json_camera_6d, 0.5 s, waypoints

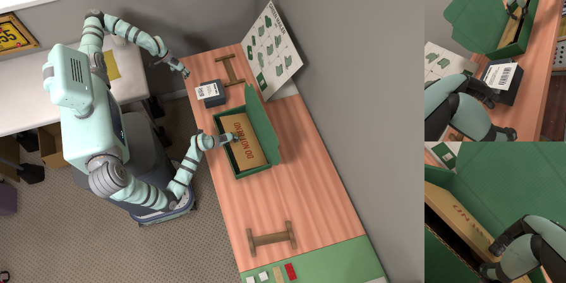R 94 -2 1397, 38 26 89, 87 -43 -24, 18, tips 11 22 105, 13 53 104, 3 54 103. L -161 -336 1468, 9 39 91, -94 -27 21, 41, tips 13 -12 104, 18 -66 105, 3 -66 105. Base. Camera 2202, -5 -39 -92
{"right": {"position": [0.094, -0.002, 1.397], "rotation": [-0.324, -0.864, 0.385, 0.868, -0.434, -0.243], "gripper": 0.018, "thumb": [0.011, 0.022, 0.105], "index": [0.013, 0.053, 0.104], "middle": [0.003, 0.054, 0.103]}, "left": {"position": [-0.161, -0.336, 1.468], "rotation": [-0.333, 0.877, -0.346, -0.939, -0.274, 0.208], "gripper": 0.041, "thumb": [0.013, -0.012, 0.104], "index": [0.018, -0.066, 0.105], "middle": [0.003, -0.066, 0.105]}, "base": [0.000, 0.000, 0.000]}

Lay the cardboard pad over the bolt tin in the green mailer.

{"right": {"position": [0.095, 0.004, 1.410], "rotation": [-0.325, -0.863, 0.386, 0.935, -0.356, -0.010], "gripper": 0.039, "thumb": [0.013, 0.011, 0.104], "index": [0.018, 0.067, 0.105], "middle": [0.003, 0.067, 0.104]}, "left": {"position": [-0.161, -0.336, 1.468], "rotation": [-0.333, 0.878, -0.345, -0.939, -0.275, 0.207], "gripper": 0.042, "thumb": [0.013, -0.012, 0.104], "index": [0.018, -0.067, 0.105], "middle": [0.003, -0.066, 0.105]}, "base": [0.000, 0.000, 0.000]}
